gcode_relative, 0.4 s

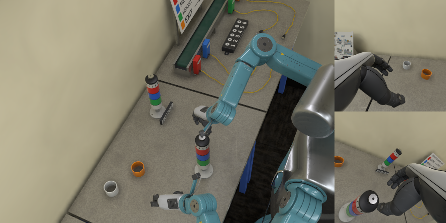R 455 -5 319, 1 0 -100, 83 -55 1, 50, tips 15 14 124, 21 79 125, 4 79 125. L 470 282 257, 33 -47 -82, -81 -58 0, 65, tips 15 -7 124, 21 -87 125, 4 -87 125. Base. Camera 85 775 1554, 34 -51 -79, -89 -44 -10

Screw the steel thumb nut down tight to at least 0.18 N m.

T1 G91 G1 X-0.1 Y-33.1 Z5.8 A0.1 B0.0 C15.8 S50.3
